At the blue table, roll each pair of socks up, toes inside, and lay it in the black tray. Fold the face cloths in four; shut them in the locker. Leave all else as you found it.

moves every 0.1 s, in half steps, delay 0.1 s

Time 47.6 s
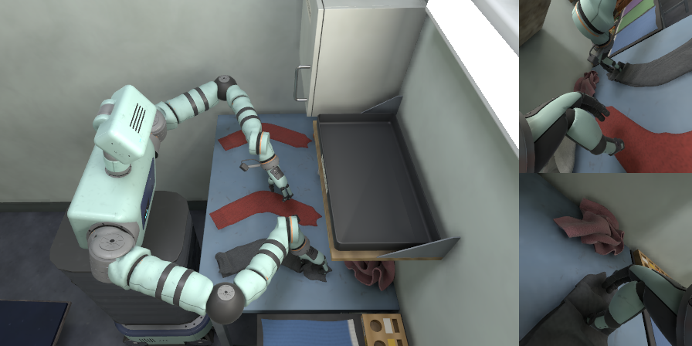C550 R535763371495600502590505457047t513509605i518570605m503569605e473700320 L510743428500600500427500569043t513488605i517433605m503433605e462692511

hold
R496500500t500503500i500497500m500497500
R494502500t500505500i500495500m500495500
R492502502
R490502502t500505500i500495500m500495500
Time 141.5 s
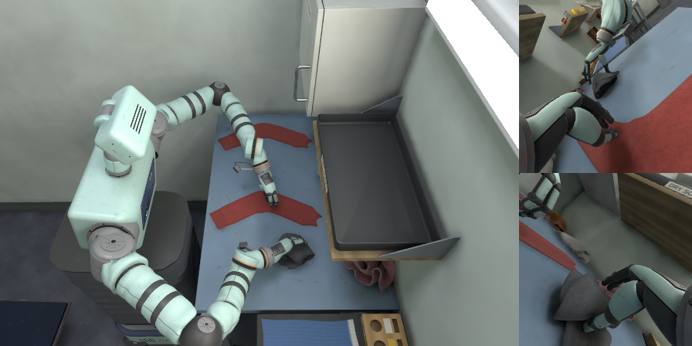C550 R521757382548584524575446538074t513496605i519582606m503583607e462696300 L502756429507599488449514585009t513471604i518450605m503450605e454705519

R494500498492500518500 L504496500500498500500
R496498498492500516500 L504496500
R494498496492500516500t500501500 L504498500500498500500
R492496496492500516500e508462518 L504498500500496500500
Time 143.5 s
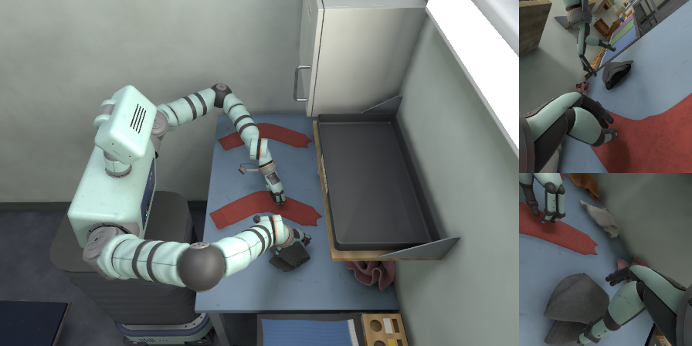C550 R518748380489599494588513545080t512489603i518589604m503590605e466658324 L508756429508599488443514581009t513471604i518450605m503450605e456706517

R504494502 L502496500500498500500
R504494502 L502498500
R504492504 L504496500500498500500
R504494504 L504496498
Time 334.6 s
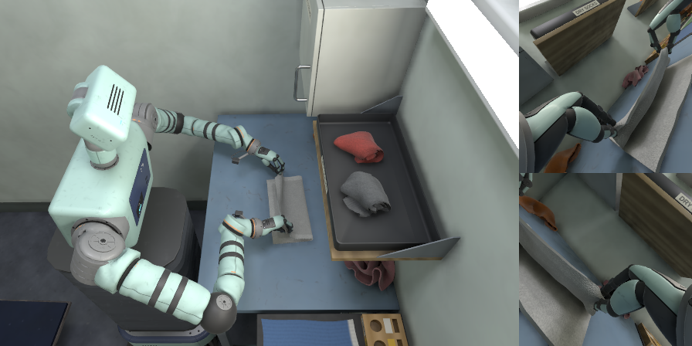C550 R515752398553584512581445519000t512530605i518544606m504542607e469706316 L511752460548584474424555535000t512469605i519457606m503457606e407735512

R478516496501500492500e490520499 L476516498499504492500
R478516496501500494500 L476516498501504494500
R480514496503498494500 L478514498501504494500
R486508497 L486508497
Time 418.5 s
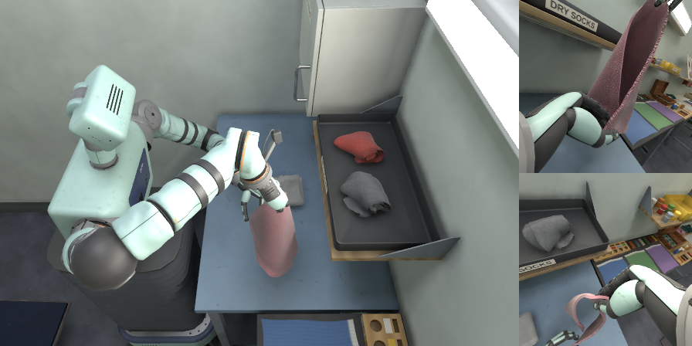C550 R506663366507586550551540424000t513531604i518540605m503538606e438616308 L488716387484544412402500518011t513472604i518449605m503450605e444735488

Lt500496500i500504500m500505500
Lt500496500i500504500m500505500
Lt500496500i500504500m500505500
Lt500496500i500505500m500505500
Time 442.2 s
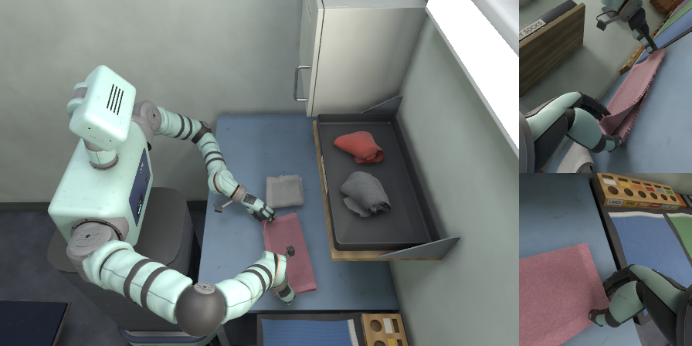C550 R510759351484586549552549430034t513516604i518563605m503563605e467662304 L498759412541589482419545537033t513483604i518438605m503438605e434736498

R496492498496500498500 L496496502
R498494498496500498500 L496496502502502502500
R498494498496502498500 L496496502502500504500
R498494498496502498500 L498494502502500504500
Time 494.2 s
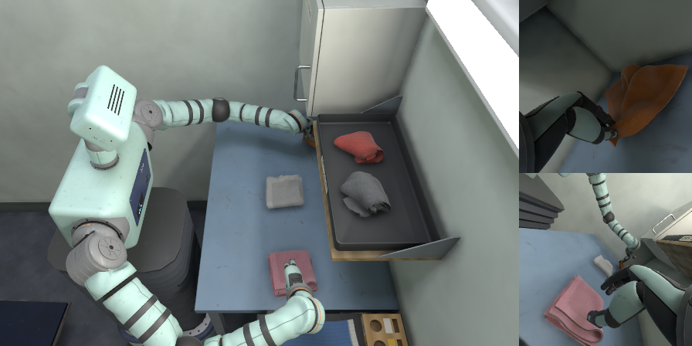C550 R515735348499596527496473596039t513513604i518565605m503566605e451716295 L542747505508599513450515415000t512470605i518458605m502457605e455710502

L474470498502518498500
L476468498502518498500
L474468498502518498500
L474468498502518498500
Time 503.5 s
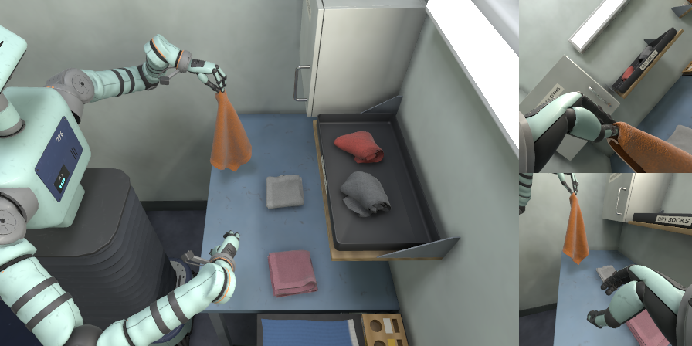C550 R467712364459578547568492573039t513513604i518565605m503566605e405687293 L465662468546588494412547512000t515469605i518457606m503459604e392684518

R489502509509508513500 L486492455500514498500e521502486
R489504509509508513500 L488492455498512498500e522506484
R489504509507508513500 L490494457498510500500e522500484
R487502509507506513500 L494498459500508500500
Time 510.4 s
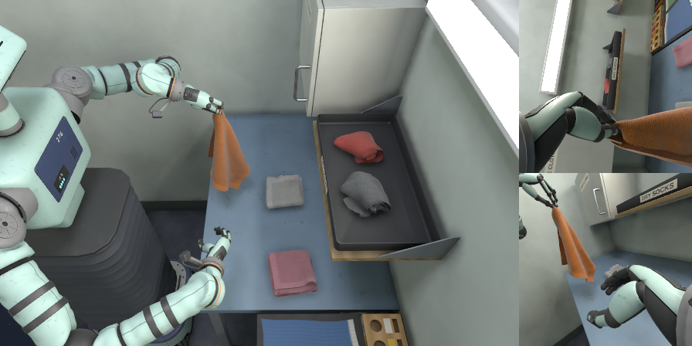C550 R458716372448550569580500560039t513513604i518565605m503566605e398696293 L465662444551576540418530548000t516468605i518457606m503459604e416668504

L501498510526498496500
L501498510524498496500
L501498510524496496500
L503500510524496496500
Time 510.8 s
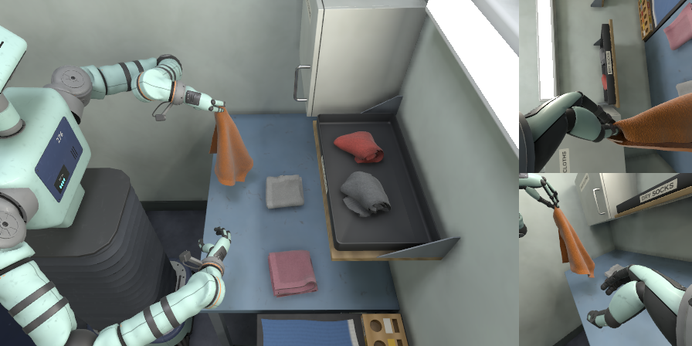C550 R459716372448550569580500560039t513513604i518565605m503566605e398696293 L467662447551566555417521552000t516469605i518456606m503459604e418665503

L503500508522498498500
L499498506514500499500
hold
hold
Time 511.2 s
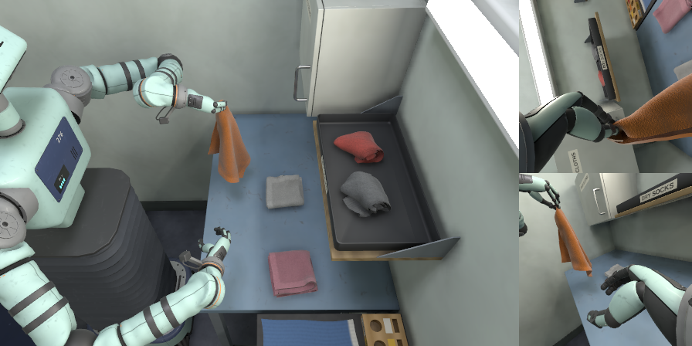C550 R459716372448550569580500560039t513513604i518565605m503566605e398696293 L468662449551556565417514553000t516468605i518456606m503459604e419664502

hold
hold
hold
hold
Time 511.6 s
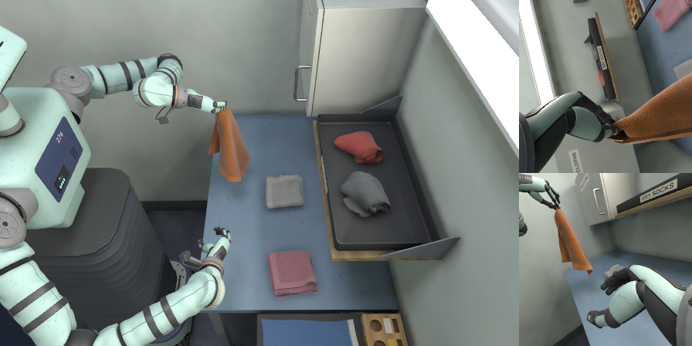C550 R459716372448550569580500560039t513513604i518565605m503566605e398696293 L467662449551556565417514553000t516468605i518456606m503459604e419664502

hold
hold
hold
hold
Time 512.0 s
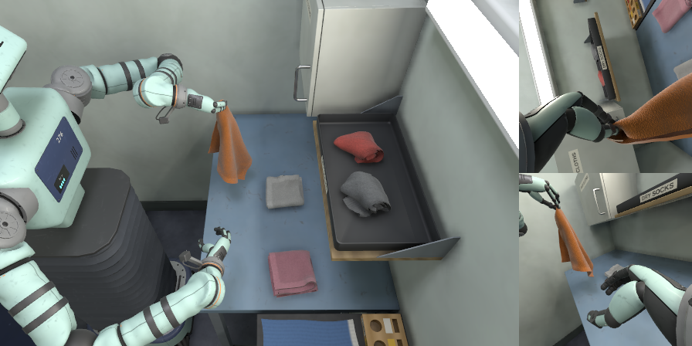C550 R459716372448550569580500560039t513513604i518565605m503566605e398696293 L468662449551556565417514553000t516468605i518456606m503459604e419664502

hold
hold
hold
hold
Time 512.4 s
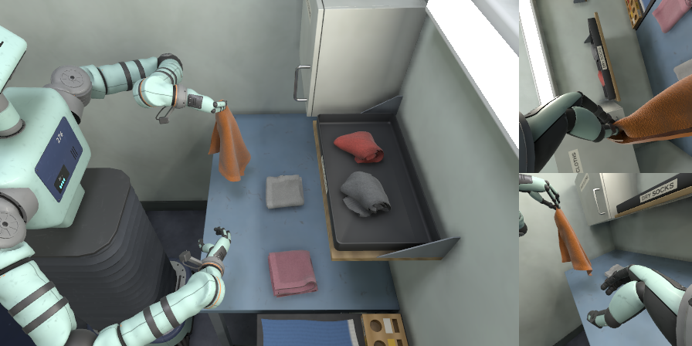C550 R459716372448550569580500560039t513513604i518565605m503566605e398696293 L468662449551556565417514553000t516468605i518456606m503459604e419664502

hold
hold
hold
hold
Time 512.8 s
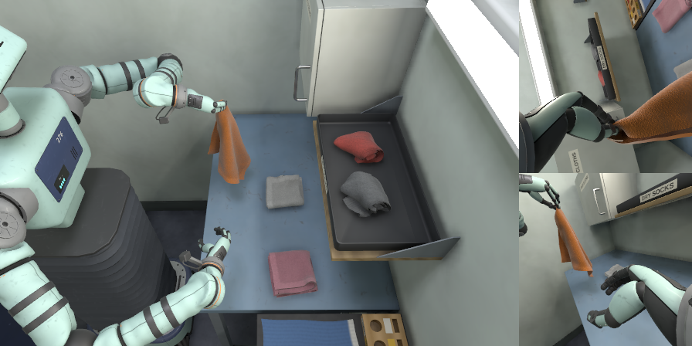C550 R459716372448550569580500560039t513513604i518565605m503566605e398696293 L468662449551556565417514553000t516468605i518456606m503459604e419664502

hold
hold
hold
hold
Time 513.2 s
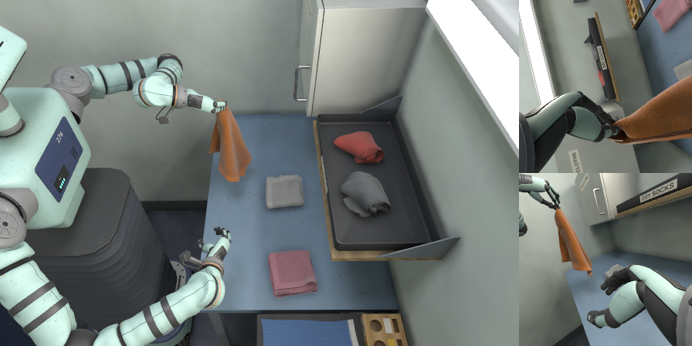C550 R459716372448550569580500560039t513513604i518565605m503566605e398696293 L468662449551556565417514553000t516468605i518456606m503459604e419664502

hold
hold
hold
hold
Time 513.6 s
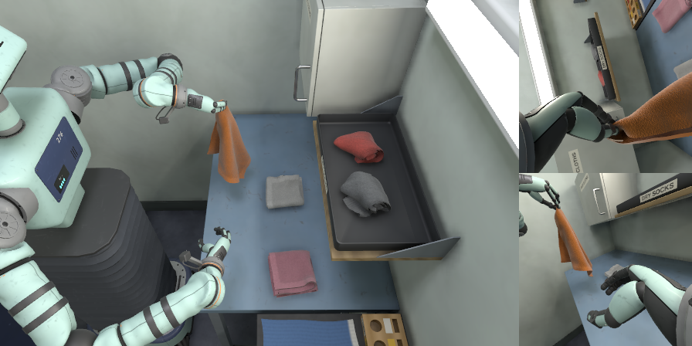C550 R459716372448550569580500560039t513513604i518565605m503566605e398696293 L468662449551556565417514553000t516468605i518456606m503459604e419664502

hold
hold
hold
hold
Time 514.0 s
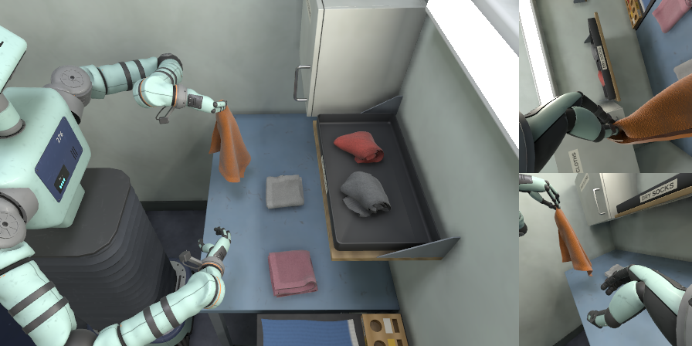C550 R459716372448550569580500560039t513513604i518565605m503566605e398696293 L468662449551556565417514553000t516468605i518456606m503459604e419664502

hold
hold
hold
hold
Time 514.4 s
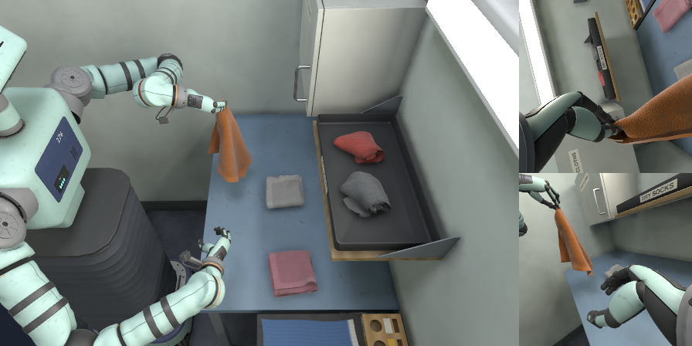C550 R459716372448550569580500560039t513513604i518565605m503566605e398696293 L468662449551556565417514553000t516468605i518456606m503459604e419664502

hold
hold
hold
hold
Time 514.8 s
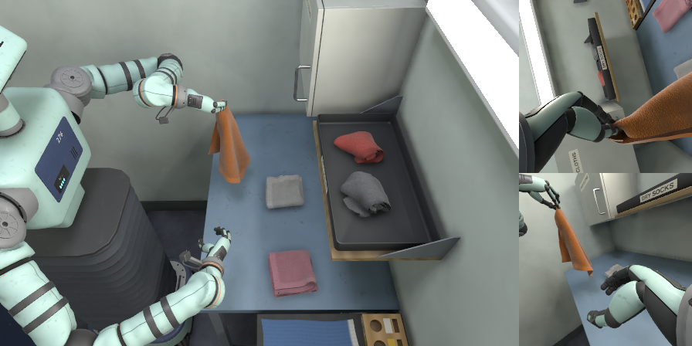C550 R459716372448550569580500560039t513513604i518565605m503566605e398696293 L468662449551556565417514553000t516468605i518456606m503459604e419664502

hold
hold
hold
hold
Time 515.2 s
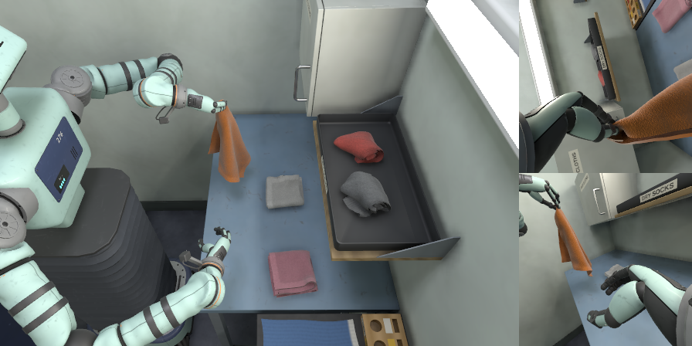C550 R459716372448550569580500560039t513513604i518565605m503566605e398696293 L468662449551556565417514553000t516468605i518456606m503459604e419664502

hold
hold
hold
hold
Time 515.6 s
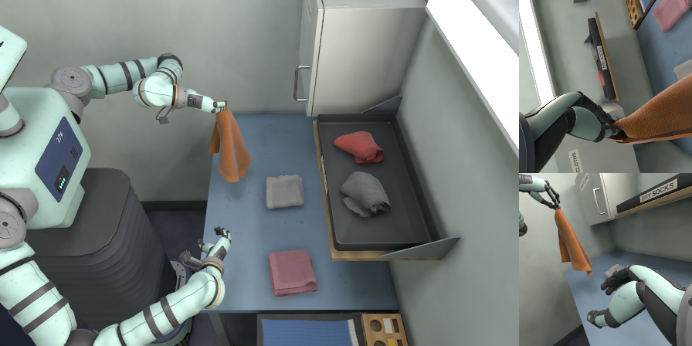C550 R459716372448550569580500560039t513513604i518565605m503566605e398696293 L468662449551556565417514553000t516468605i518456606m503459604e419664502

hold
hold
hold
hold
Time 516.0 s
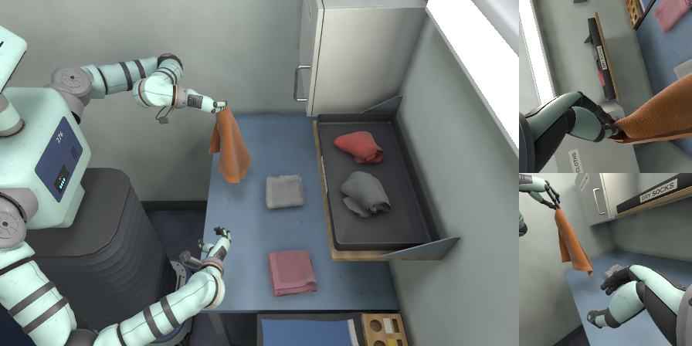C550 R459716372448550569580500560039t513513604i518565605m503566605e398696293 L468662449551556565417514553000t516468605i518456606m503459604e419664502

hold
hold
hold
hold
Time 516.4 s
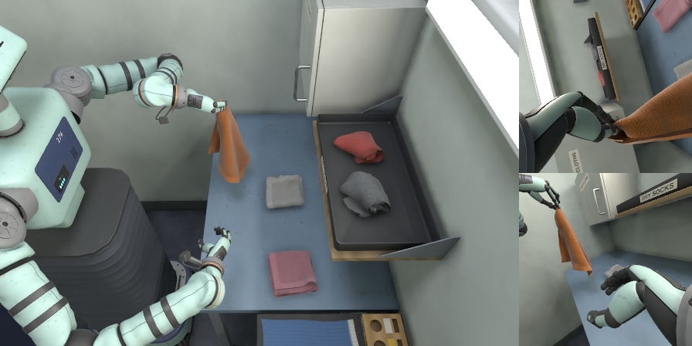C550 R459716372448550569580500560039t513513604i518565605m503566605e398696293 L468662449551556565417514553000t516468605i518456606m503459604e419664502

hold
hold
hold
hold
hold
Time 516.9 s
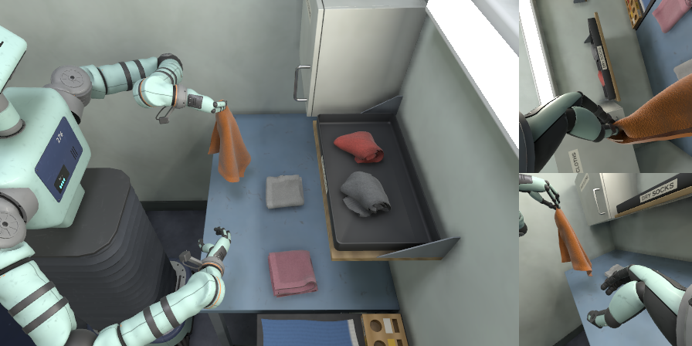C550 R459716372448550569580500560039t513513604i518565605m503566605e398696293 L468662449551556565417514553000t516468605i518456606m503459604e419664502

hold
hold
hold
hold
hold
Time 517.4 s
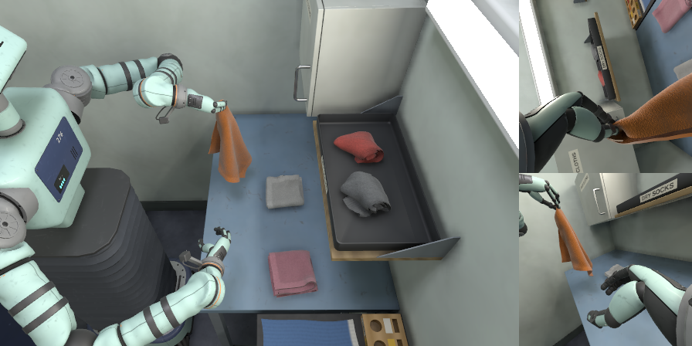C550 R459716372448550569580500560039t513513604i518565605m503566605e398696293 L468662449551556565417514553000t516468605i518456606m503459604e419664502

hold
R495496506502504500500 L498496498496492502500
R493494507504508500500 L501496494490486503500
R493496507502510500500 L501496492487486505500e516482481
R493496509502510502500 L501494492489484505500e515458491
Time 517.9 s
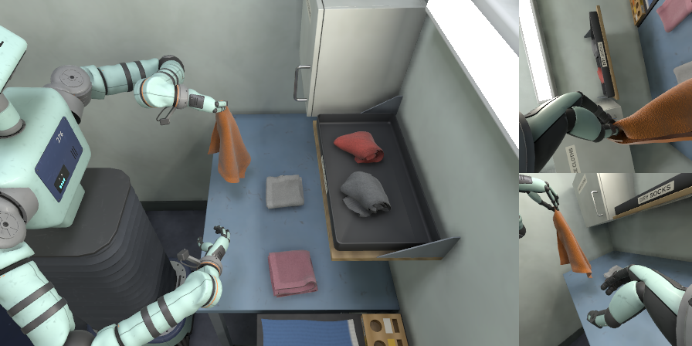C550 R458716373451549572582499557039t513513604i518565605m503566605e397696293 L468662448546560565413515547000t516469605i518456606m503459604e421664499

R493496509504510502500 L501494494487484505500e510446497
R493494509504510500500 L501494494487484507500e508442497
R493496509504510500500 L499496494487484507500e506442497
R493496509504510502500 L499494494487484505500e504444496
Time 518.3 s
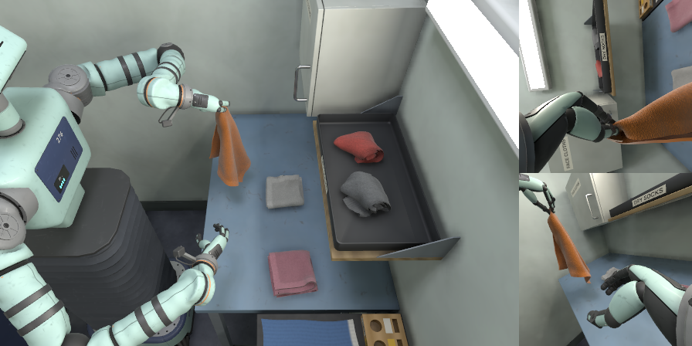C550 R457715375456547576586499550039t513513604i518565605m503566605e394698292 L468662447535568565407515534000t516469605i518456606m503459604e423653498

R493496509502510502500 L501494494487484505500e503446494
R493498509502510502500 L501496494487484507500e503454492
R493496509504510500500 L501496494487486507500e501456490
R493496509504508500500 L500496496485486507500e499458492
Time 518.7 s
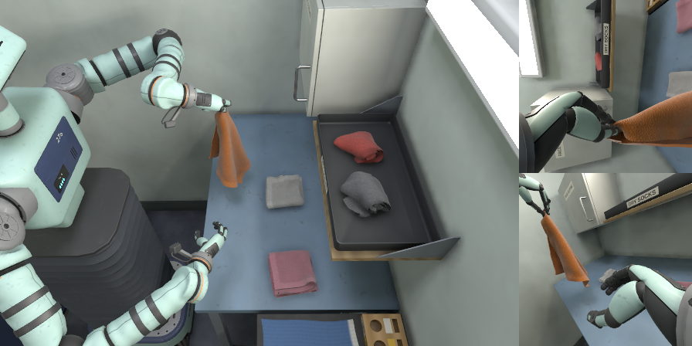C550 R456715377461545581590500543039t513513604i518565605m503566605e392699291 L469662445524575562403513521000t516469605i518456606m503459604e424640496

R493494509502508502500 L500492496485484505500e497458490
R493498511502510502500 L500496496487484505500e499464486
R493496511504512500500 L501496494487484505500
R493496511504512500500 L499496494486484503500
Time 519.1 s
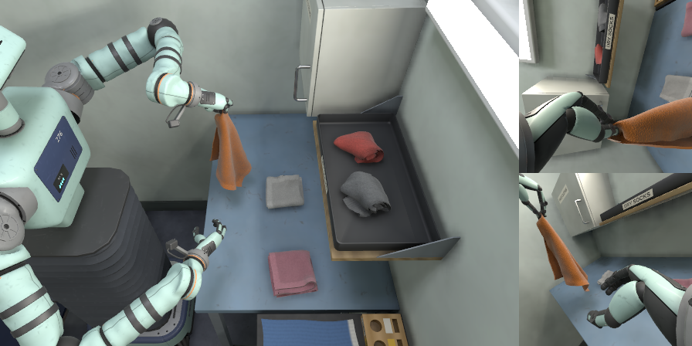C550 R455715380467543584593500537039t513513604i518565605m503566605e389700291 L469662444513581557401511508000t516469605i518456606m503459604e423631494

R493494511502512500500 L499492494486484501500
R491496513504512500500 L499496494488484501500
R489496513504510500500 L499496494486484503500
R491496513502510500500 L499496494486484503500
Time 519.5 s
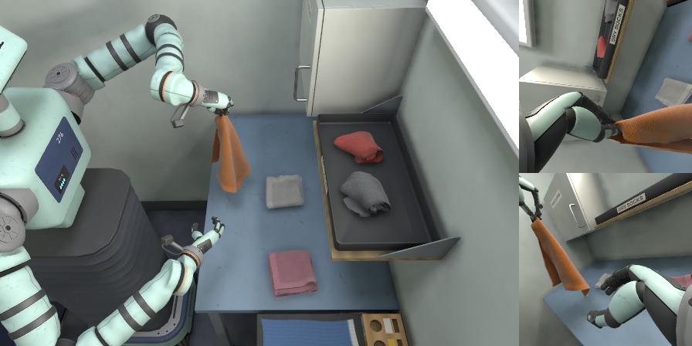C550 R454714382475540588596499528039t513513604i518565605m503566605e387701290 L469662442505587549401509494000t516469605i518456606m503459604e423627492

R491496513502512500500 L499496494488484501500
R491498513504512500500 L499496494488484501500
R491496513504512500500 L499496494486484503500
R491496513504512500500 L498496496486484503500
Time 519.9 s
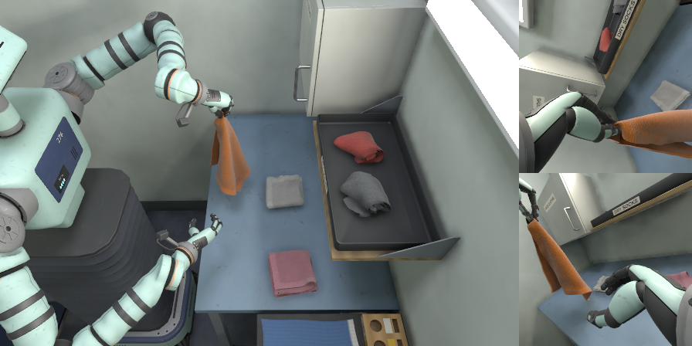C550 R453714385482538591598499519039t513513604i518565605m503566605e385703290 L469662440498591540402507481000t516469605i518457606m503459604e424624490

R491496515504510500500 L498496496488484501500
R491494515504510500500 L498496496488484501500
R491496513502512500500 L498496496486484501500
R493496511502512500500e480526522 L499496494488484501500t501470485
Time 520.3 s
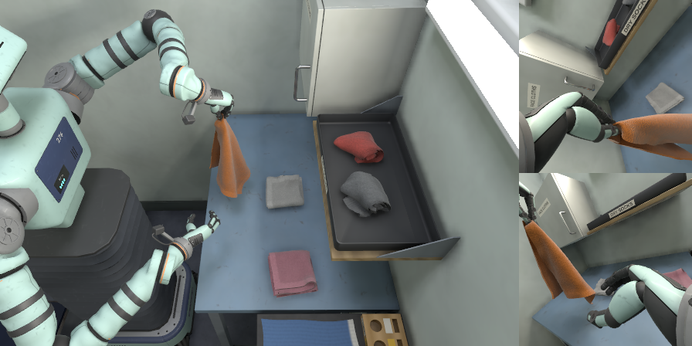C550 R452714388490535593599499511039t513513604i518565605m503566605e381708293 L469662439492595530405503468000t516469605i518457606m503459604e423622488

R495496508 L498496498492490501500
hold
L498498500
hold
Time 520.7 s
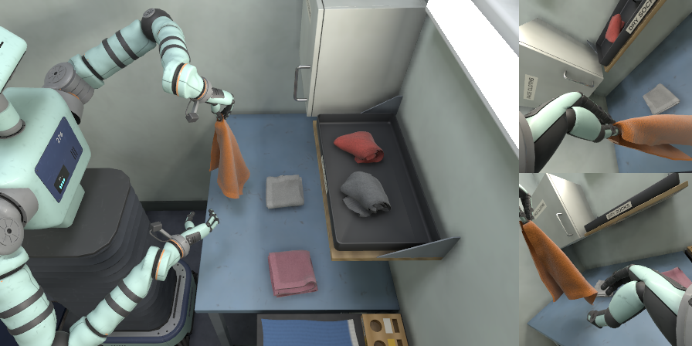C550 R451714389494535594600499507039t513513604i518565605m503566605e378711296 L469662438490596525407500463000t515469605i518457606m503459604e423621488

hold
hold
hold
hold
hold
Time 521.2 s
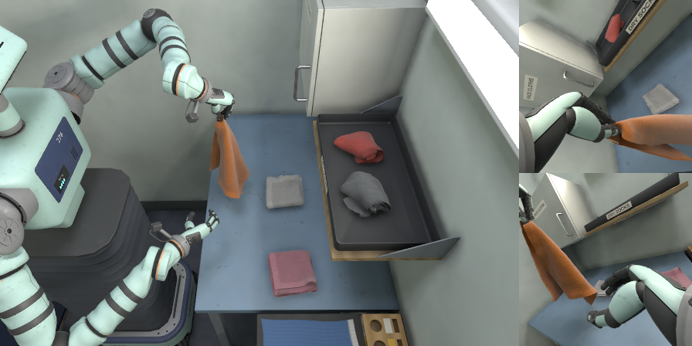C550 R452714389494535594600499507039t513513604i518565605m503566605e378711296 L469662438490596525407500463000t515469605i518457606m503459604e423621488

hold
hold
hold
hold
